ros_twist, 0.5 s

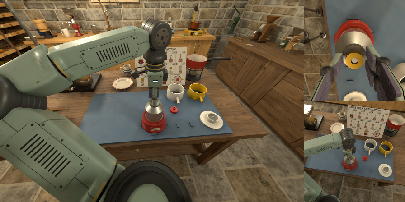R 567 -46 214, 0 0 -100, 100 -4 0, 41. Base. Head -5 45. Camera 237 -7 529, 70 -6 -71, -9 -100 0

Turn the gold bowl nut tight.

twist: {linear: {x: 0.000, y: 0.000, z: 0.000}, angular: {x: -0.01, y: 0.00, z: -0.01}}
gripper: {position: 0.001}
cmd_vel: {linear: {x: 0.000, y: 0.000}, angular: {z: 0.000}}
head: {pan: 0.00, tilt: 0.00}
